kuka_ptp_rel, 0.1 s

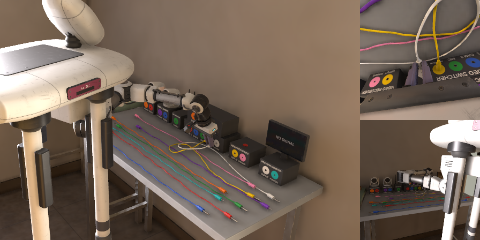R joints -25 90 88 110 -71 -82 -66, 723 -268 899, 35 -13 -93, 35 94 0, 12. Torso joints 612. Base. Camera -817 -965 1729, 80 45 -40, 51 -86 6

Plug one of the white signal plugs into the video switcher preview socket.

PTP_REL {A1 0.23, A2 -0.02, A3 -0.05, A4 -0.58, A5 -0.04, A6 0.05, A7 0.35}
GRIP(0.0)
